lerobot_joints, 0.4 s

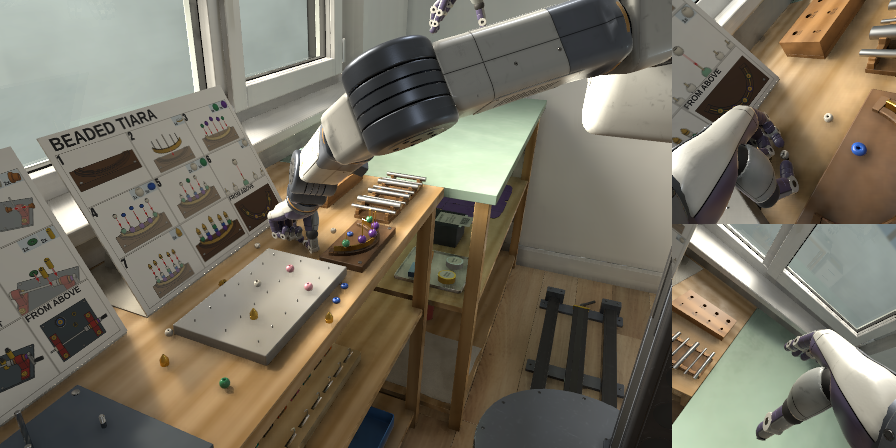R joints 118 78 -92 134 -99 84 -123, 431 -281 356, 0 0 -100, 100 0 0, 96, tips 15 -12 123, 21 106 124, 4 106 125, -13 107 122, -28 104 102. L joints 75 50 -111 91 66 -21 28, 568 211 -4, -5 -10 -99, -87 50 0, 10, tips 17 -29 106, 18 -64 108, 7 -44 74, -10 -40 66, -21 -39 59. Torso joints 706. Base. Camera 113 969 475, 41 -80 -44, -89 -45 -1
{"right_j1.pos": 117.5, "right_j2.pos": 77.5, "right_j3.pos": -91.8, "right_j4.pos": 134.2, "right_j5.pos": -99.2, "right_j6.pos": 83.5, "right_j7.pos": -122.8, "right_grip.pos": 100, "right_thumb_x.pos": 14.9, "right_thumb_y.pos": -12.0, "right_thumb_z.pos": 123.1, "right_index_x.pos": 21.1, "right_index_y.pos": 105.7, "right_index_z.pos": 124.2, "right_middle_x.pos": 3.9, "right_middle_y.pos": 106.3, "right_middle_z.pos": 125.3, "right_ring_x.pos": -12.5, "right_ring_y.pos": 106.7, "right_ring_z.pos": 121.6, "right_little_x.pos": -28.1, "right_little_y.pos": 104.4, "right_little_z.pos": 102.2, "left_j1.pos": 75.3, "left_j2.pos": 50.1, "left_j3.pos": -111.2, "left_j4.pos": 90.6, "left_j5.pos": 66.3, "left_j6.pos": -21.2, "left_j7.pos": 27.6, "left_grip.pos": 10, "left_thumb_x.pos": 17.1, "left_thumb_y.pos": -29.4, "left_thumb_z.pos": 106.4, "left_index_x.pos": 17.7, "left_index_y.pos": -64.2, "left_index_z.pos": 107.7, "left_middle_x.pos": 6.6, "left_middle_y.pos": -43.7, "left_middle_z.pos": 74.2, "left_ring_x.pos": -9.9, "left_ring_y.pos": -40.1, "left_ring_z.pos": 65.8, "left_little_x.pos": -21.4, "left_little_y.pos": -38.6, "left_little_z.pos": 59.5, "t1.pos": 705.8, "forward.pos": 0.0, "left.pos": 0.0, "turn_left.pos": 0.0}

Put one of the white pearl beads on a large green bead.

{"right_j1.pos": 117.5, "right_j2.pos": 77.5, "right_j3.pos": -91.8, "right_j4.pos": 134.2, "right_j5.pos": -99.2, "right_j6.pos": 83.5, "right_j7.pos": -122.8, "right_grip.pos": 100, "right_thumb_x.pos": 14.9, "right_thumb_y.pos": -12.0, "right_thumb_z.pos": 123.1, "right_index_x.pos": 21.1, "right_index_y.pos": 105.6, "right_index_z.pos": 124.3, "right_middle_x.pos": 3.9, "right_middle_y.pos": 106.3, "right_middle_z.pos": 125.3, "right_ring_x.pos": -12.6, "right_ring_y.pos": 106.7, "right_ring_z.pos": 121.6, "right_little_x.pos": -28.1, "right_little_y.pos": 104.3, "right_little_z.pos": 102.2, "left_j1.pos": 75.3, "left_j2.pos": 50.1, "left_j3.pos": -111.3, "left_j4.pos": 90.5, "left_j5.pos": 66.3, "left_j6.pos": -21.1, "left_j7.pos": 27.6, "left_grip.pos": 2, "left_thumb_x.pos": 17.1, "left_thumb_y.pos": -34.4, "left_thumb_z.pos": 106.4, "left_index_x.pos": 18.3, "left_index_y.pos": -57.5, "left_index_z.pos": 107.7, "left_middle_x.pos": 6.6, "left_middle_y.pos": -43.1, "left_middle_z.pos": 73.3, "left_ring_x.pos": -9.9, "left_ring_y.pos": -40.1, "left_ring_z.pos": 65.3, "left_little_x.pos": -21.5, "left_little_y.pos": -39.1, "left_little_z.pos": 58.9, "t1.pos": 705.8, "forward.pos": 0.0, "left.pos": -0.1, "turn_left.pos": 0.0}
